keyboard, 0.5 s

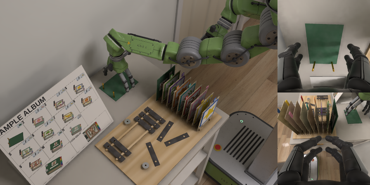R 266 1065 981, -51 71 -49, -70 -2 71, 8, tips 18 -12 147, 18 12 147, -18 12 146, -18 -12 146. L -107 1193 962, 0 100 0, 73 0 -68, 126, tips 18 72 146, 18 -71 147, -18 -71 147, -18 71 147. Base. Camera 1236, -1 80 59, 100 1 0

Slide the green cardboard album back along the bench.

L> f26 w1
